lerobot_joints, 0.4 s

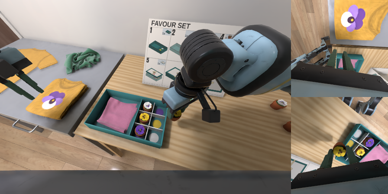R joints 119 33 -77 125 94 -101 63, 390 -104 114, 0 0 -100, -49 87 0, 40. L joints 121 73 -70 113 107 -104 -71, 428 357 171, -7 -15 -99, 90 -43 0, 20. Torso joints 321. Base. Head 0 53. Camera 215 0 433, 60 0 -80, 0 -100 0
{"right_j1.pos": 119.3, "right_j2.pos": 32.5, "right_j3.pos": -77.1, "right_j4.pos": 125.4, "right_j5.pos": 93.9, "right_j6.pos": -100.9, "right_j7.pos": 63.4, "right_grip.pos": 36, "left_j1.pos": 121.5, "left_j2.pos": 72.6, "left_j3.pos": -70.2, "left_j4.pos": 113.3, "left_j5.pos": 106.8, "left_j6.pos": -104.2, "left_j7.pos": -71.1, "left_grip.pos": 18, "t1.pos": 321.3, "forward.pos": 0.0, "left.pos": 0.0, "turn_left.pos": 0.0, "pan.pos": 0.0, "tilt.pos": 53.2}

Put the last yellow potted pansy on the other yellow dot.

{"right_j1.pos": 119.3, "right_j2.pos": 22.8, "right_j3.pos": -79.3, "right_j4.pos": 119.3, "right_j5.pos": 91.3, "right_j6.pos": -99.5, "right_j7.pos": 66.7, "right_grip.pos": 28, "left_j1.pos": 121.8, "left_j2.pos": 72.5, "left_j3.pos": -70.0, "left_j4.pos": 113.3, "left_j5.pos": 107.0, "left_j6.pos": -104.4, "left_j7.pos": -70.9, "left_grip.pos": 18, "t1.pos": 319.4, "forward.pos": 0.0, "left.pos": 0.1, "turn_left.pos": 0.0, "pan.pos": 0.0, "tilt.pos": 53.2}
